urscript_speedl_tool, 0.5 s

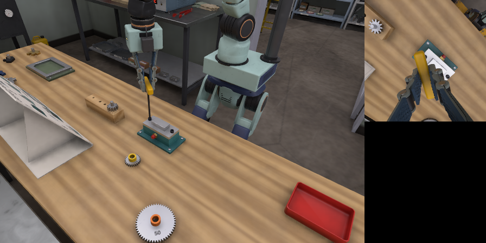R -102 392 670, 0 100 0, 94 0 34, 17. Base. Camera 596, 2 63 78, 100 -3 0

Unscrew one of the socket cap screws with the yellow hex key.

speedl(in_tool([0.000, 0.000, 0.013, 0.00, -0.01, -1.15]), a=5)
rq_move(255)
set_base([0.000, 0.000, 0.000])
